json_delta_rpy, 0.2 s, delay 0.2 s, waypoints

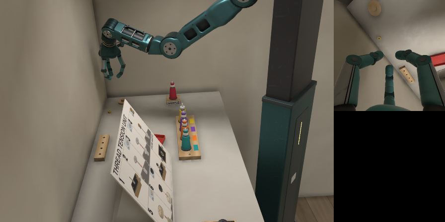R 631 183 207, 0 0 -100, -92 38 0, 30, tips 0 -23 153, 20 12 153, -20 12 152. Base. Camera -536 1158 822, 58 -66 -48, -77 -63 -6

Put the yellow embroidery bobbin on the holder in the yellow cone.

{"arm": {"position": {"x": 0.2, "y": 0.7, "z": -30.1}, "grip": 0.21, "index": {"index_x": -1.6, "index_y": -0.9, "index_z": -1.1}, "middle": {"middle_x": -0.2, "middle_y": 0.4, "middle_z": 0.1}}, "base": {"forward": 1.4, "left": 0.0, "turn_left": 0.0}}
